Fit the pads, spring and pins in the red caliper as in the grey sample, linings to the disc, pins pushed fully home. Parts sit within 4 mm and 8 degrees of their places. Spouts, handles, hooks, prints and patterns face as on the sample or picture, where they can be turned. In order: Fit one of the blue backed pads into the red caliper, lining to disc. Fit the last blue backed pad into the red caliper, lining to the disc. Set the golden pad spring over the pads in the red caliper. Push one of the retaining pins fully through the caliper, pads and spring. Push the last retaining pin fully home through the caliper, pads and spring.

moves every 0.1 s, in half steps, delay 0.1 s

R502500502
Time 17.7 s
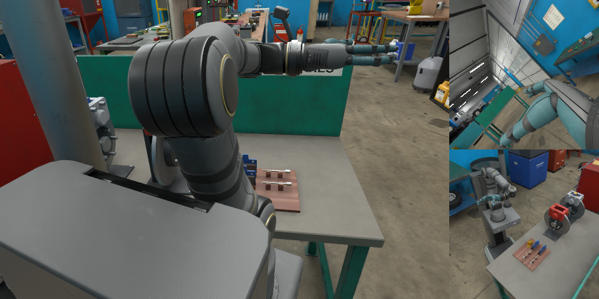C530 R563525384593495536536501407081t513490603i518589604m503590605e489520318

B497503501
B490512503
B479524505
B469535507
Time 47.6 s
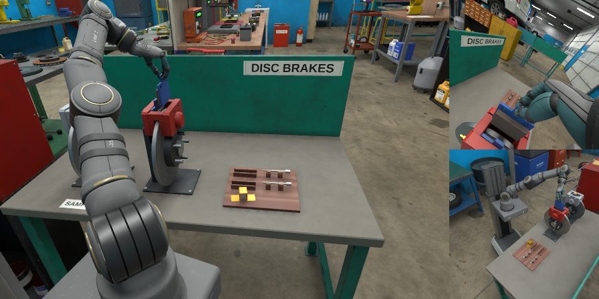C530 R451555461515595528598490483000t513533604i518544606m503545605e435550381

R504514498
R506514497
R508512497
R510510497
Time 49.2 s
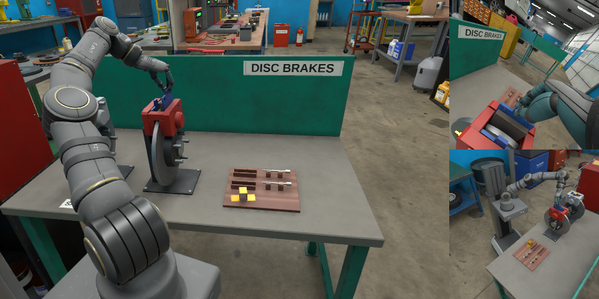C530 R453565460514595528598491482000t513533604i518544606m503545605e425549375

R504512498
R504512498501500504500
R504512499
R504514499
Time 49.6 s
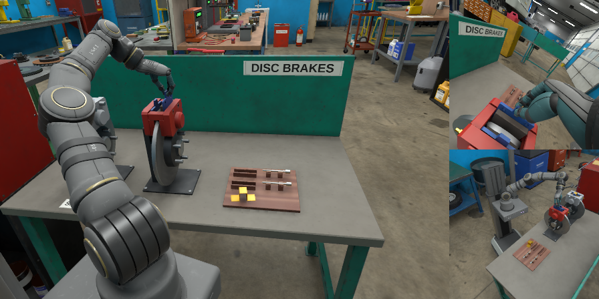C530 R453567460512595528598493482000t513533604i518544606m503545605e424549374

R504514499500500502500
R504514498
R504514498501500504500
R502512498
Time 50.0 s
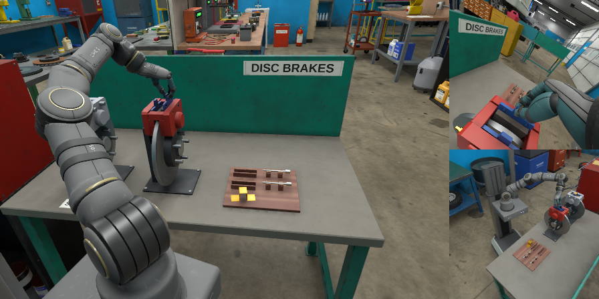C530 R454570460511595528598494482000t513533604i518544606m503545605e423549373

R502512500
R502512500
R502514500
R502514498
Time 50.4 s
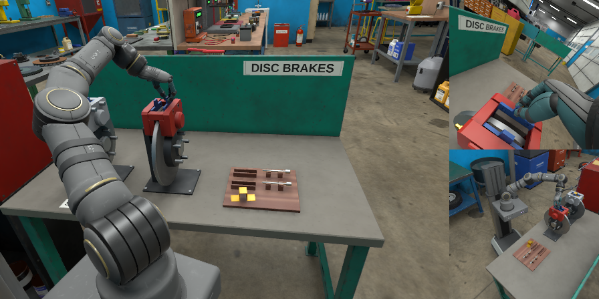C530 R454572460510595528598495482000t513533604i518544606m503545605e422549373

R502510498
hold
R502500500
hold
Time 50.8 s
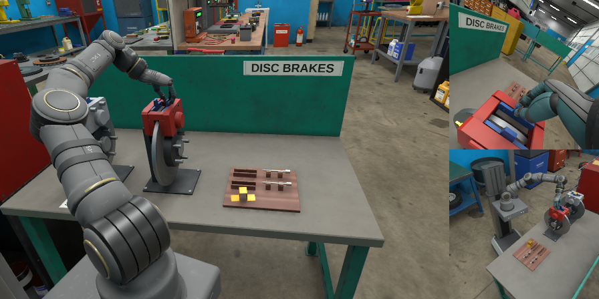C530 R454574460510595528598495482000t513533604i518544606m503545605e421550372

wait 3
R502500500t503522490i498484492m501493496
Rt500504499i500497499m500499499
Rt500499500i500501500m500501500
Rt500499500i500502500m500502500
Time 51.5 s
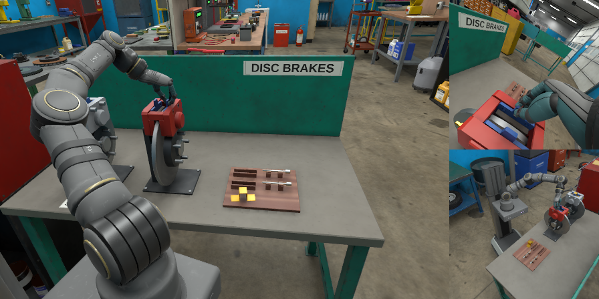C530 R454574460510595528598495482001t513532605i518545606m503545605e422550372

Rt500499499m500502500
Rt500498500i500502500m500503500
Rt500494499i500509499m500507500
Rt500493500i499507499
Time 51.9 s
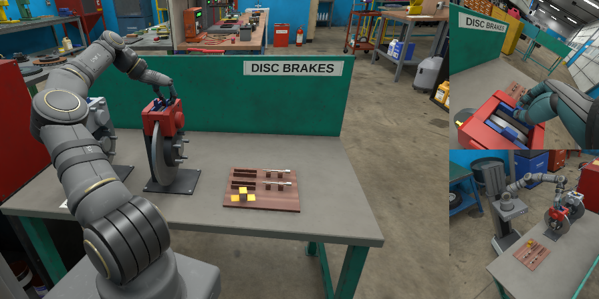C530 R453574460510595528598495482006t513529605i518547606m503548605e422550372

Rt500496500
Rt500499500m500501500
hold
Rt500501500
hold
Ri500499500
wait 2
R502480500t500495500i500505500m500505500
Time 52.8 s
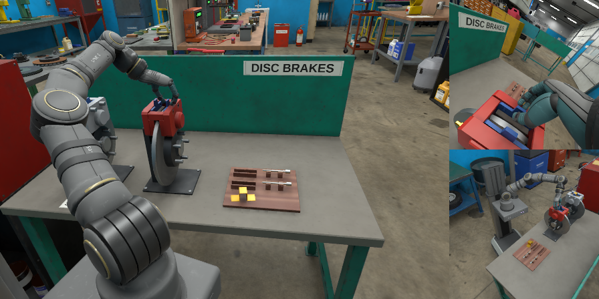C530 R454574460510595528598495482015t513525604i517553605m503553605e422550372

R506460497t500490500i500511500m500511500
R519434490t500489500i500512500m500512500
R540426479500498500500
R572450463502496502500e498462466
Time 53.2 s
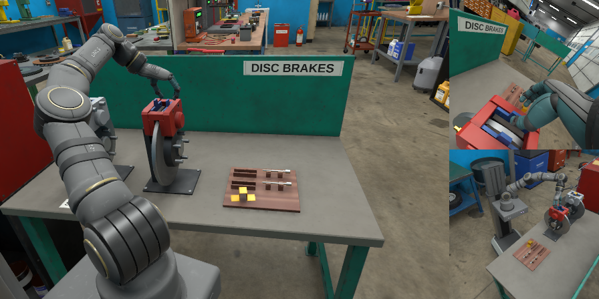C530 R454569459510595528598495482034t513516605i517563605m503563605e423549373

R600488447502494502500
R617530437502492502500
R622556432502492502500
R619576435502492502500
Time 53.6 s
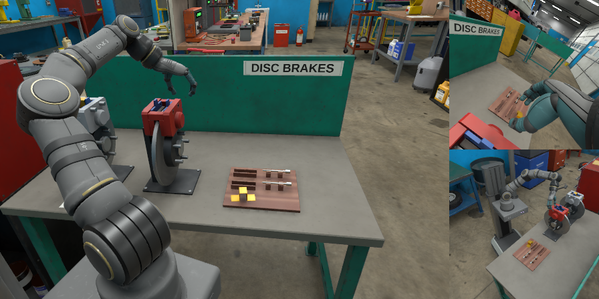C530 R469566452508595530599496486039t513514604i517565605m503566605e422542366

R611592440502492502500
R602604445502492502500
R592614450502492500500
R587620455502492500500
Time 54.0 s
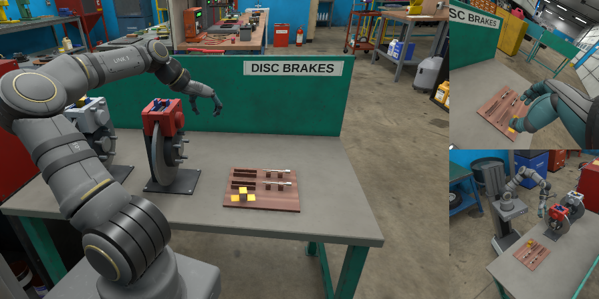C530 R485580443505595531599498490039t513514604i517565605m503566605e421538359

R581624457502492502500
R580628460502492502500
R580628462502492502500
R576630462502492502500
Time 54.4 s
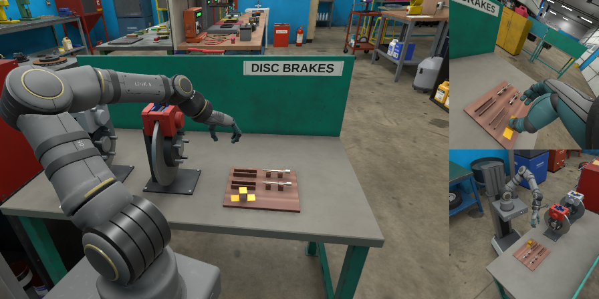C530 R498599437503595532600499495039t513514604i517565605m503566605e423537360

R570630465502492502500
R555628471502494502500
R542618479502494502500
R527596487
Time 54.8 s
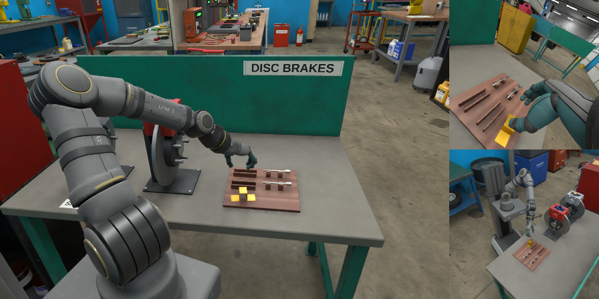C530 R508620432501594533600499499039t513514604i517565605m503566605e430537367

R515572492502496502500
R508542497
R502522498
hold
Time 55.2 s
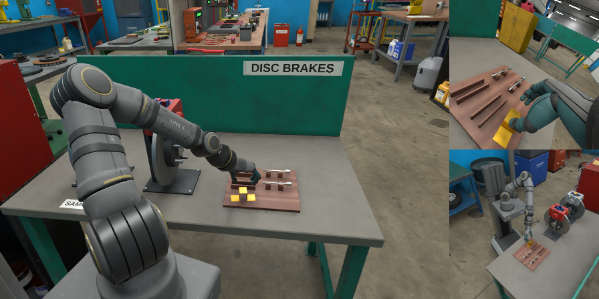C530 R510631431500594534600500501039t513514604i517565605m503566605e435539373

hold
hold
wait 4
R502516502
R502532502
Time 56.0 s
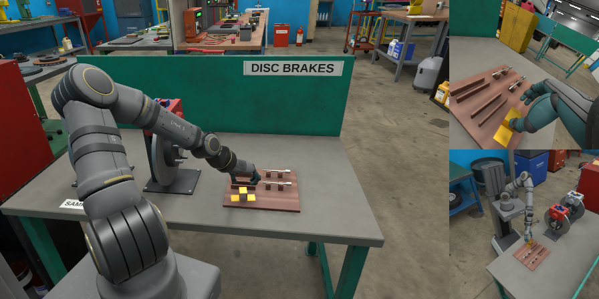C530 R510631430500594534600500501039t513514604i517565605m503566605e436540374

R502546502
R502548502t500504500i500497500m500497500
R502544502t500509500i500492500m500492500
R502538500t500512500i500489500m500488500
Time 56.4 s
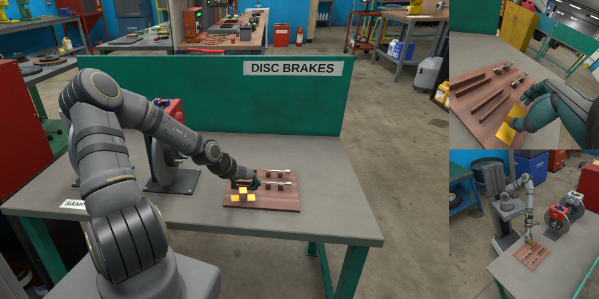C530 R510639431500594534600500501033t513517605i517563605m503563605e437543378

R502526500t500502500i500498500m500499500
Rt500507498i500497499m500499499
Rt501513496i500494498m500499498
Rt502521494i500487497m501492498
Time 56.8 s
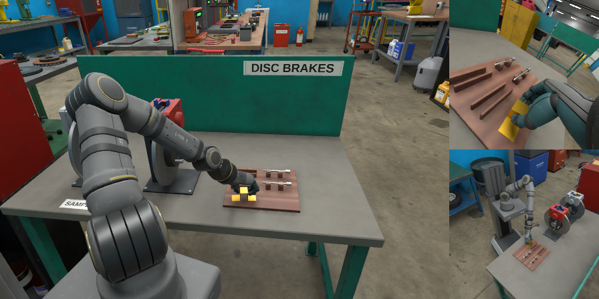C530 R510642431500594534600500501023t513523604i517558605m503559605e438545379

hold
Rt502517495i500487497
Rt502517494
Ri499488496
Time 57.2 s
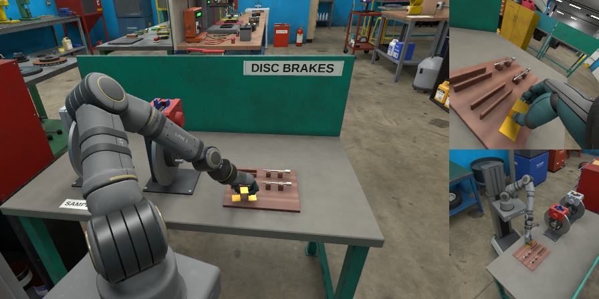C530 R510642431500594534600500501020t513525604i518557605m504558605e438545379

R500498500
R500482500500494500500
R502462500500488498500
R502428502502478498500
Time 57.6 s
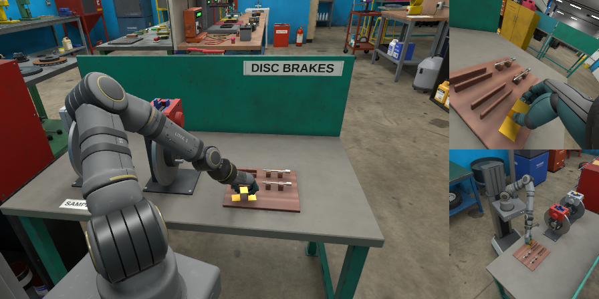C530 R510641431499594534600500502020t513525604i518557605m504557605e438545379

R500402502502470498500
R495378507504462498500
R486366516504456498500
R475362527503454496500
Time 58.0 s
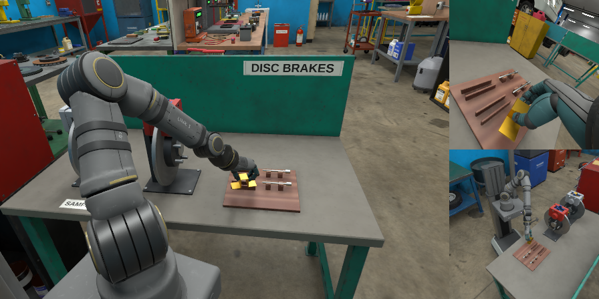C530 R510626432495594535598498518020t513525604i518557605m504557605e442534371

R463364539503452496500
R453368546503452496500
R448372553503454496500
R446374555504454498500
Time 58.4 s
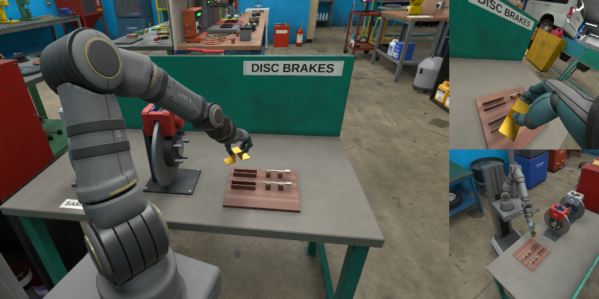C530 R504605437489593534591495542020t513525604i518557605m504557605e448523355

R446374555504454498500
R447374555504454498500
R447372555505454495500
R445372557505454495500
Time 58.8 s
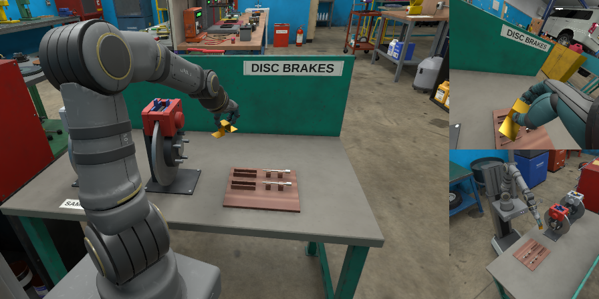C530 R495586446482593532578493562020t513525604i518557605m504557605e455519346

R441374556505452495500
R430384553504450498500
R417398549504450498500
R401420543504448498500
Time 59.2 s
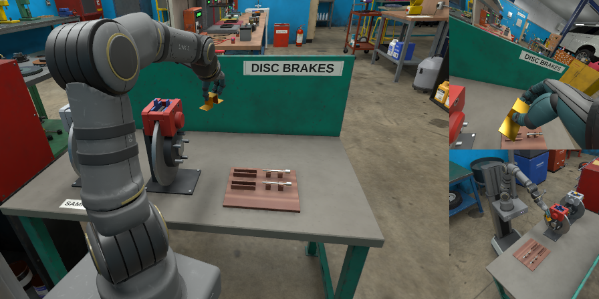C530 R485567454477593529560490580020t513525604i518557605m504557605e457518344

R385444535506448497500
R372472524506450497500
R367494515506452497500
R370510508504456498500
